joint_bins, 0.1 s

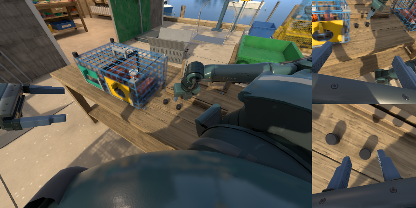R joints 109 98 -123 133 -118 76 72, 332 -409 81, 25 -15 -96, -52 -85 0, 48. L joints 48 30 -28 106 -76 82 -39, 424 40 271, -11 -89 -44, -99 13 -2, 110. Torso joints 311. Base. Head -38 48. Camera 91 -49 497, 53 -41 -74, -62 -79 0

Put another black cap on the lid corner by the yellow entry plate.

122 125 123 125 122 120 132 112 128 128 128 128 128 128 128 255 128 128 128 128 128 128
